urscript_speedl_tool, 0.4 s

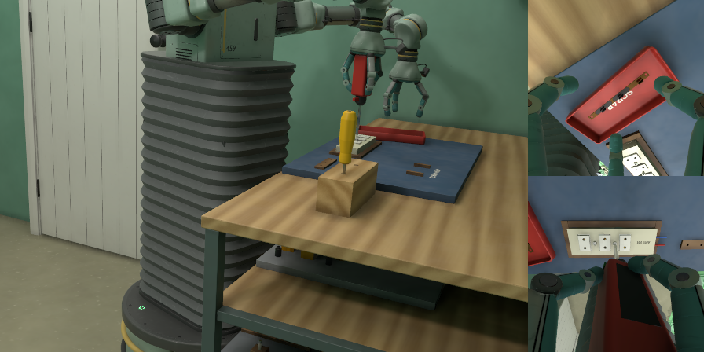R 274 195 1608, -5 100 -2, -81 -6 -58, 37, tips 0 -23 144, 30 6 145, -20 16 146. L 432 278 1801, 0 100 0, 91 0 -42, 94, tips 0 55 147, 48 -27 147, -47 -27 147. Base. Camera 1180, 2 27 96, 100 -6 0

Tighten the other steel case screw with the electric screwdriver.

speedl(in_tool([-0.002, 0.001, 0.023, 0.00, 0.00, 0.00]), a=5) # right
rq_move(216) # right
set_thumb([0.000, 0.000, 0.000]) # right
set_index([0.000, 0.000, 0.000]) # right
set_middle([0.000, 0.000, 0.000]) # right
speedl(in_tool([0.000, 0.000, 0.000, 0.00, 0.00, 0.00]), a=5) # left
rq_move(87) # left
set_thumb([0.000, 0.000, 0.000]) # left
set_index([0.000, 0.000, 0.000]) # left
set_middle([0.000, 0.000, 0.000]) # left
set_base([0.000, 0.000, 0.000])
